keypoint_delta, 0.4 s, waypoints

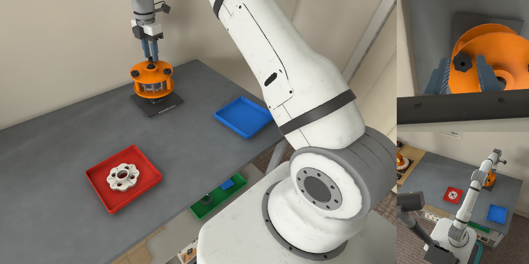R -174 383 769, 0 100 0, 74 0 -67, 36. Base. Camera 541, 0 72 70, 100 0 0

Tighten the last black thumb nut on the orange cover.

R513416479477499521522500481 B501500500
